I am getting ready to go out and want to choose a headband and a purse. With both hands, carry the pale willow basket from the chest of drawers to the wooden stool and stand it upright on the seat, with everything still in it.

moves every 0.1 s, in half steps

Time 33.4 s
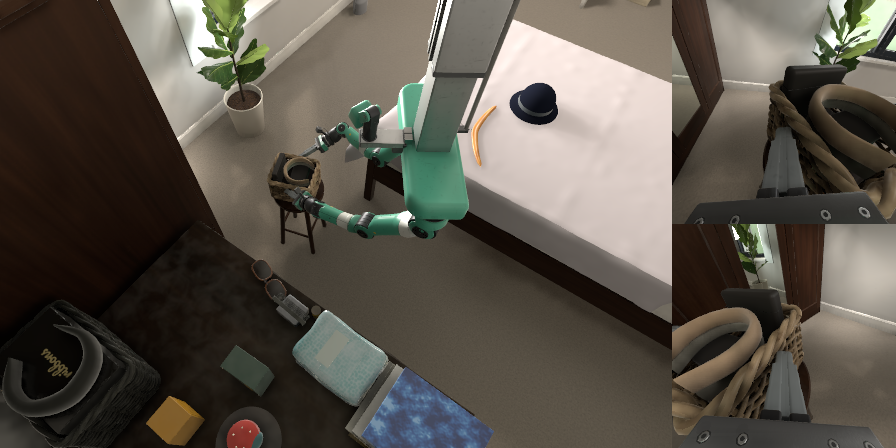C561 R459914570416544470479524595000e556882548 L447915522438544565561475575000e535869451

R496514483 L506506518
R496514483 L506504518
R494512482 L506504520
R494514482 L506504520
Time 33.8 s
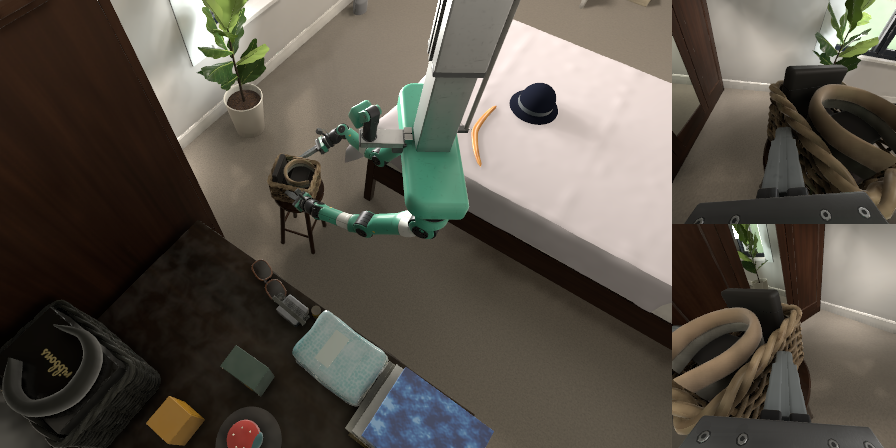C561 R459917570416544470479524595000e556881548 L447918522438543565561475575000e533868452

R494514482 L506506518
R496514483 L508510518
R500500500500500500500 L500500500500500500500
R500500500
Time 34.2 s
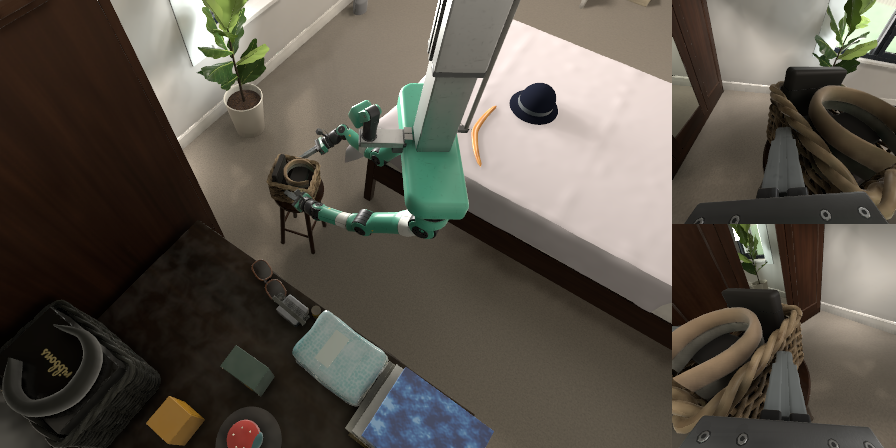C561 R459918570415543470479524595000e555881549 L446918522437542566562475575000e532867453

hold
hold
hold
hold
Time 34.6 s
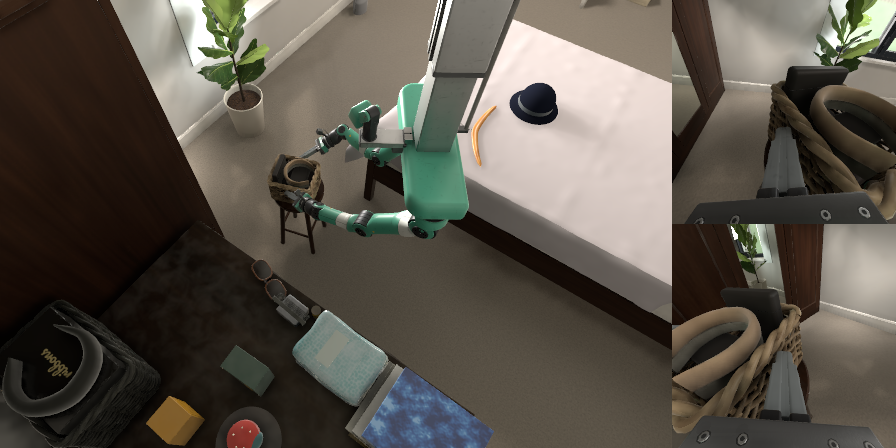C561 R459918570415544470479524595000e556882548 L446918522437542565561475575000e533868452

R500500508 L497498493
R504498519 L494498480
R507496532 L491496469
R508494535 L492496463
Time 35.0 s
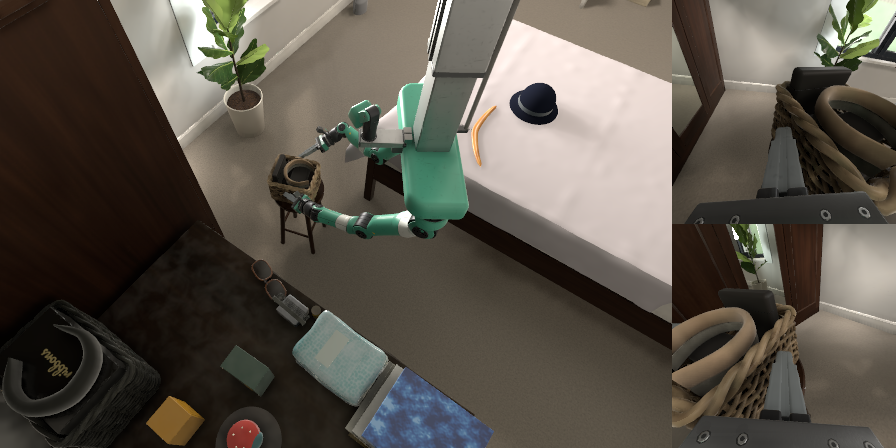C561 R460917574415544470479524595000e555881550 L445918518437543565561475575000e534869451

R508496527 L494496474
L497498485
hold
hold
hold
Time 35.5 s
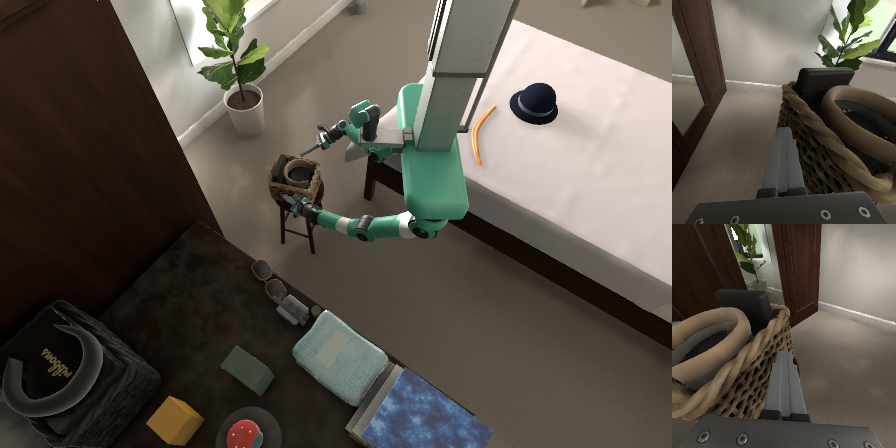C561 R461917576415544470479524595000e555880552 L445917516438543565561475575000e534870448

R508484510500500500540 L501482488500500500540
R518464521500500500540 L506462475500500500540
R534434530500500500540 L516432458500500500540
R549414528500500500540 L530412451500500500536
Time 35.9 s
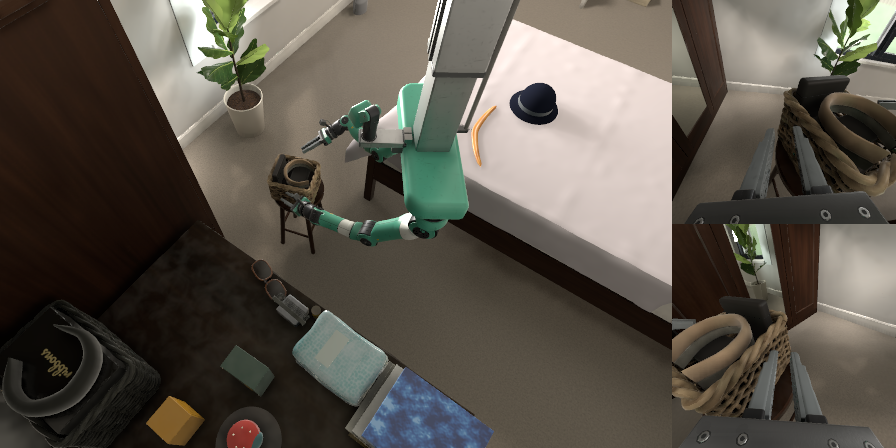C561 R464910579415544470479524595025e556880553 L446910511438543566561475575033e538874445

R560398518500500500531 L544396453
R565394505 L554392463
R561404493 L557400476
R555418486 L552414487500500500500
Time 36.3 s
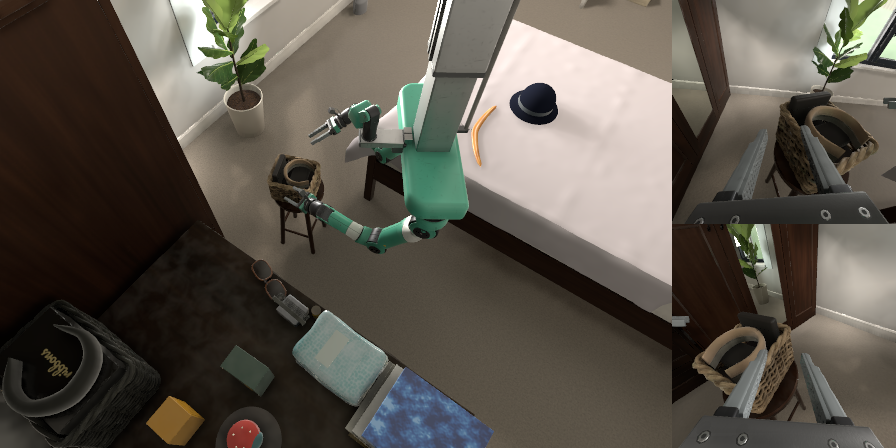C561 R475893580415544470479524595049e561881553 L455893505437543565561475575047e546880440

R543436483 L544436496
R530452484 L533454499
R517472489 L520472501
hold
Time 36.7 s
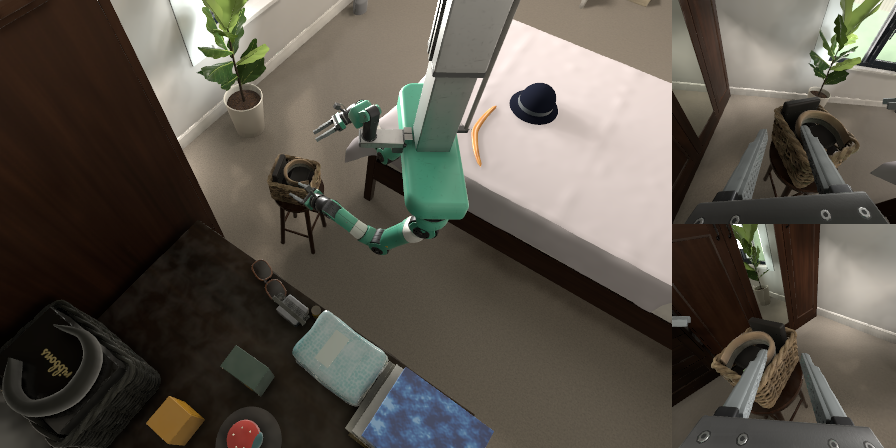C561 R480885578415544470479524595049e563882552 L460885505437543565561475575047e549882440

hold
R500498500500500500500
hold
hold
hold
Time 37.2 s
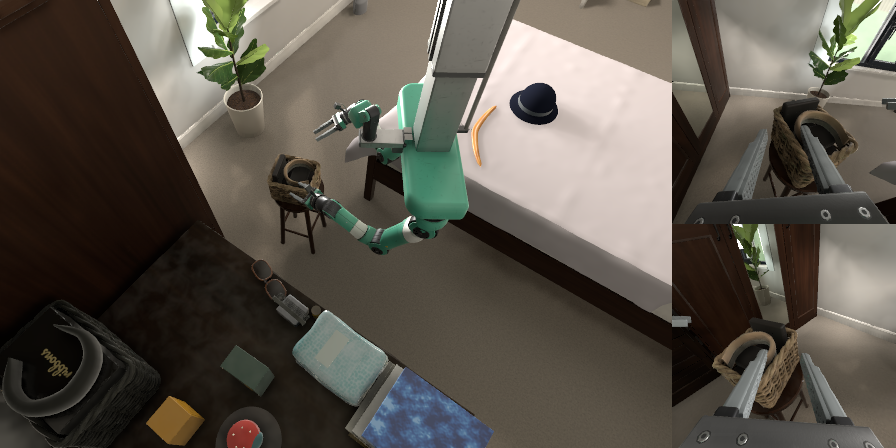C561 R480885578415544470479524595049e563882552 L460885505438543565561475575047e549882440

hold
hold
hold
hold
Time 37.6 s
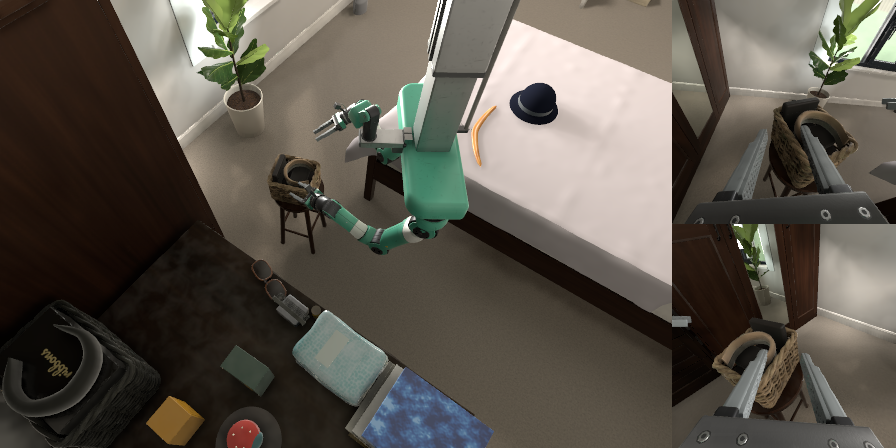C561 R480885578415544470479524595049e563882552 L460885505438543565561475575047e549882440

hold
hold
hold
hold
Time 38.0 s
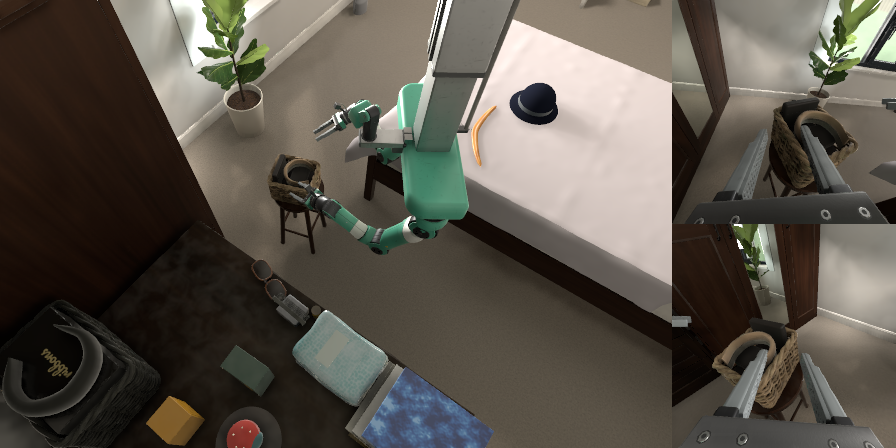C561 R480885578415544470479524595049e563882552 L460885505438543565561475575047e549882440

done
